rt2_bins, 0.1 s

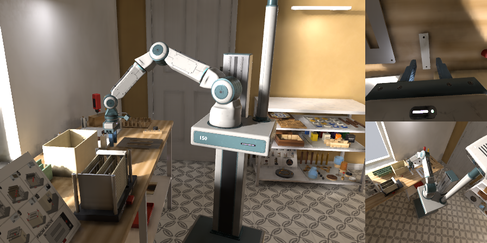R 145 -575 73, 0 1 -100, 95 31 0, 46. Base. Camera 1325 304 623, -89 -36 -29, -38 92 1

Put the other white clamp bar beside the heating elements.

0 128 128 127 128 128 128 149 128 128 128
